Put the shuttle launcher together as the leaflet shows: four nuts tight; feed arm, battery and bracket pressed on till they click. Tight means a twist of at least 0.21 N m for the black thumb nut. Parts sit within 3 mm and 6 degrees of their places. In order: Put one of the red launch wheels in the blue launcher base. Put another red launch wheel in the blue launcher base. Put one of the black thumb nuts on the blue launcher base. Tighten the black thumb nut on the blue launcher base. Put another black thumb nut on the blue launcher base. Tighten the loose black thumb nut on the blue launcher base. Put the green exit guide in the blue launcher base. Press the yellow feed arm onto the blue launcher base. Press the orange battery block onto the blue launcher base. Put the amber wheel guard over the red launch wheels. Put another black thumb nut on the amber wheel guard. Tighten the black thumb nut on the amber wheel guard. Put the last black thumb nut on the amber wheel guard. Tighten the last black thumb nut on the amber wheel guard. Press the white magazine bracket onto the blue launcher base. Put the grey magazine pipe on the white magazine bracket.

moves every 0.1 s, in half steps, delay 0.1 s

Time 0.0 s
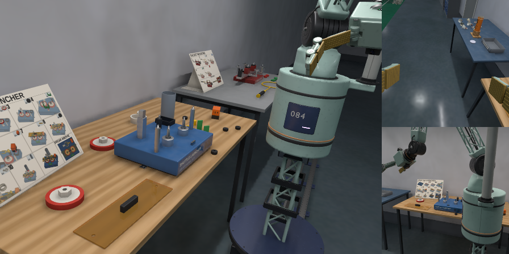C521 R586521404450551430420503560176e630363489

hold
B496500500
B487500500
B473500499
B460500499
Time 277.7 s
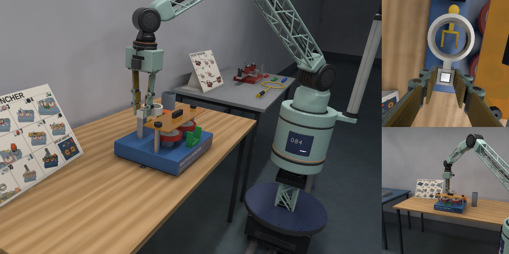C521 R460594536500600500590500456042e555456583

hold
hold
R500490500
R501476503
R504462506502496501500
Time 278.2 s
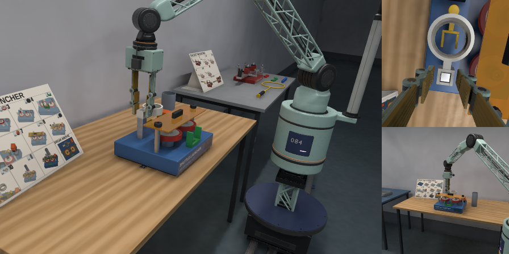C521 R460593536500600500590500456049e555456583

R506456514505492498500
R512456533512484495500
R518460554520476492540
R528474577527464491540
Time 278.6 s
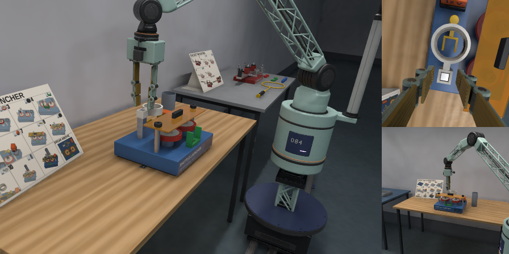C521 R461585540500600504592501462049e558452584

R536488597536454491540
R542500613542448492540
R542504617547444497528
R543508620548442502500
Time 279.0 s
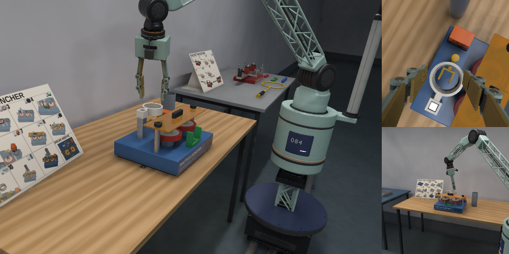C521 R468581559501597524600501492085e562447585

R543506618548442506500
R540506612546446510500
R536506606543450513500
R534504593538456514500
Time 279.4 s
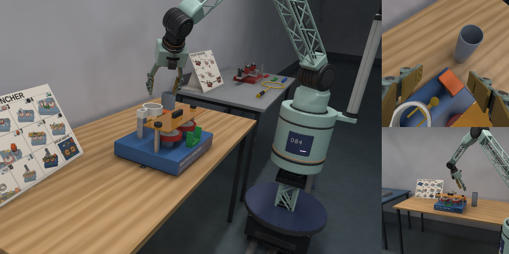C521 R477583584482585549595502533098e573438586

R531504581530462515500
R527506572526464515500
R524506568524466514500
R524506564522470513500
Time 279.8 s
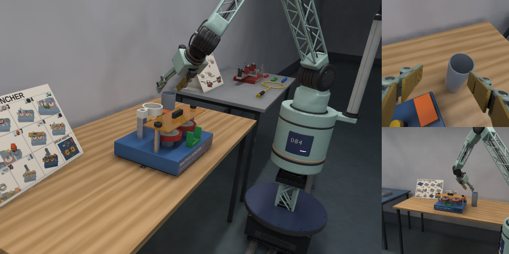C521 R483584601457570556580502559098e581431589

R520508557518474513500
R516508544512480511500
R512506526508486506500
R506504510
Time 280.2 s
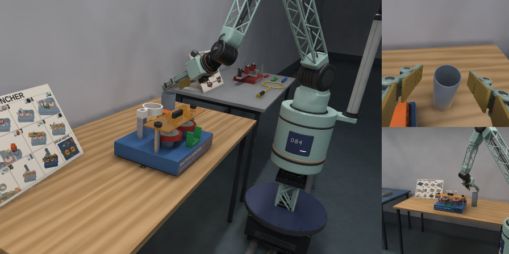C521 R487586613439559554567501575098e582429592

hold
hold
hold
R498508504
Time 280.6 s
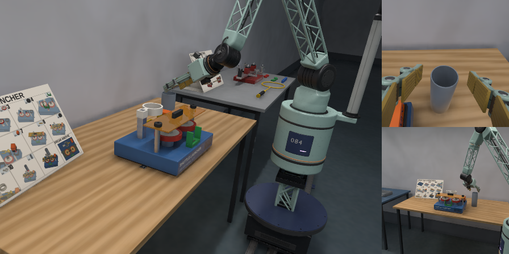C521 R488586615437557553564500576098e582429592

R493518505
R487536512
R483550516
R479562519
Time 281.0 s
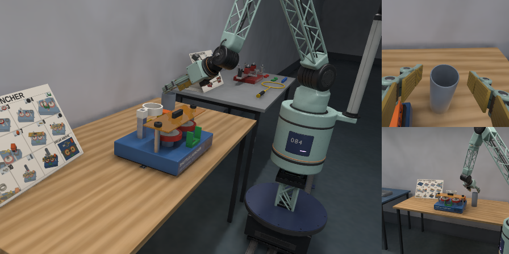C521 R487589615438557553565500576098e578432591

R478564518500502500500
R481554515
R485542512
R493526510
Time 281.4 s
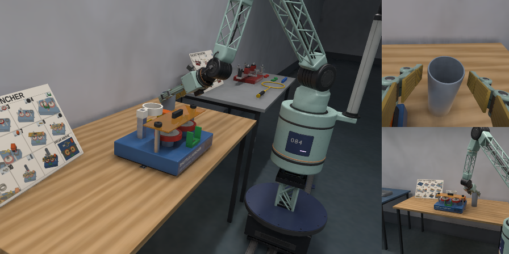C521 R482602619439557554566499575098e566442589

R496514504500498500460
R499504502500498500460
R500502500498500499460
R500500500498500499460
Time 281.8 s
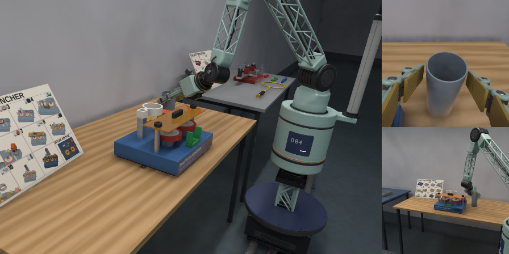C521 R481606621438557554566500576087e563445589

R500500500500500500460
R500500500500500500490
R500500500500500500490
R500500500500500500490
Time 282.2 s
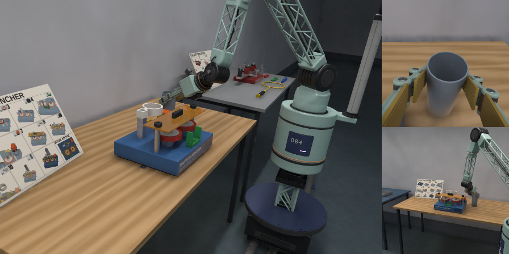C521 R481606621438557554566500575070e563445589

hold
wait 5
R500490500
R499478497
R499458493
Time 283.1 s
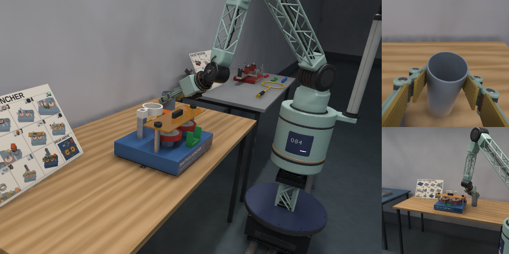C521 R481605621438557554566500575070e563444589

R498438486500498500500
R496414476
R494396463500496500500
R489388450500494500500
